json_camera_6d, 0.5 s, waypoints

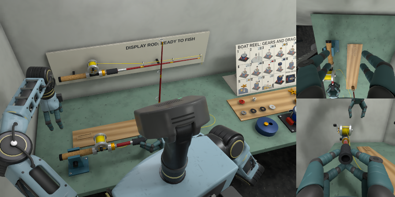R -29 201 1096, -97 17 -18, -24 -68 70, 20, tips 18 -18 130, 19 18 130, -19 5 126, -19 -5 126. L -375 81 981, -1 72 70, -26 -67 69, 75, tips 18 46 131, 19 -45 131, -19 -46 131, -19 46 131. Base. Camera 995, 0 -72 -70
{"right": {"position": [-0.029, 0.201, 1.096], "rotation": [0.005, -0.718, -0.696, -0.244, -0.675, 0.696], "gripper": 0.020, "thumb": [0.018, -0.018, 0.130], "index": [0.019, 0.018, 0.130], "middle": [-0.019, 0.005, 0.126], "ring": [-0.019, -0.005, 0.126]}, "left": {"position": [-0.375, 0.081, 0.981], "rotation": [-0.965, 0.175, -0.196, -0.263, -0.674, 0.691], "gripper": 0.075, "thumb": [0.018, 0.046, 0.131], "index": [0.019, -0.045, 0.131], "middle": [-0.019, -0.046, 0.131], "ring": [-0.019, 0.046, 0.131]}, "base": [0.000, 0.000, 0.000]}

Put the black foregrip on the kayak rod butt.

{"right": {"position": [-0.037, 0.202, 1.095], "rotation": [0.004, -0.717, -0.697, -0.253, -0.675, 0.693], "gripper": 0.005, "thumb": [0.018, 0.002, 0.122], "index": [0.019, -0.013, 0.113], "middle": [-0.019, -0.011, 0.117], "ring": [-0.019, 0.011, 0.117]}, "left": {"position": [-0.375, 0.081, 0.981], "rotation": [-0.965, 0.179, -0.193, -0.263, -0.674, 0.690], "gripper": 0.075, "thumb": [0.018, 0.045, 0.131], "index": [0.019, -0.047, 0.131], "middle": [-0.019, -0.047, 0.131], "ring": [-0.019, 0.046, 0.131]}, "base": [0.000, 0.000, 0.000]}
